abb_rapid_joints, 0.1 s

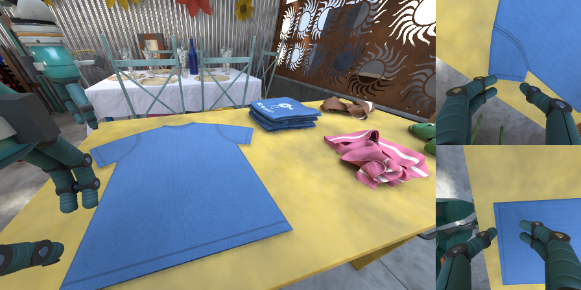R joints 104 5 -87 91 -88 75 -89, 278 167 898, -1 1 -100, 97 25 0, 37, tips 0 -28 146, 12 27 147, -12 27 147. L joints 79 65 -73 84 -89 81 -93, 518 312 907, -1 0 -100, -63 -78 1, 37, tips 0 28 145, 12 -27 146, -12 -27 146. Torso joints 483. Base. Head 0 35. Camera 196 0 1056, 82 0 -57, 0 -100 0
T_ROB_R: MoveAbsJ [104.4,5.3,-86.5,90.9,-87.6,74.8,-88.7], vmax, fine, tool0;
T_ROB_R: g_MoveTo 37.4;
T_ROB_R: Set_thumb [0.0,-27.8,145.5];
T_ROB_R: Set_index [11.5,26.6,146.7];
T_ROB_R: Set_middle [-11.5,26.6,146.7];
T_ROB_L: MoveAbsJ [78.7,65.0,-73.4,83.8,-88.5,81.2,-93.3], vmax, fine, tool0;
T_ROB_L: g_MoveTo 37.4;
T_ROB_L: Set_thumb [0.0,27.9,145.5];
T_ROB_L: Set_index [11.5,-26.5,146.4];
T_ROB_L: Set_middle [-11.5,-26.5,146.4];
Set_torso [483.5];
Set_base [0.0,0.0,0.0];
Set_head [0.0,34.9];

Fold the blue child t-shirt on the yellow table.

T_ROB_R: MoveAbsJ [102.5,0.6,-88.8,86.5,-89.8,72.8,-88.4], vmax, fine, tool0;
T_ROB_R: g_MoveTo 37.6;
T_ROB_R: Set_thumb [0.0,-27.6,145.8];
T_ROB_R: Set_index [11.5,27.0,146.8];
T_ROB_R: Set_middle [-11.5,27.0,146.8];
T_ROB_L: MoveAbsJ [74.9,64.2,-74.2,81.5,-90.3,77.4,-98.9], vmax, fine, tool0;
T_ROB_L: g_MoveTo 37.6;
T_ROB_L: Set_thumb [0.0,27.8,145.5];
T_ROB_L: Set_index [11.5,-26.9,146.4];
T_ROB_L: Set_middle [-11.5,-26.9,146.4];
Set_base [-0.1,-0.2,0.0];
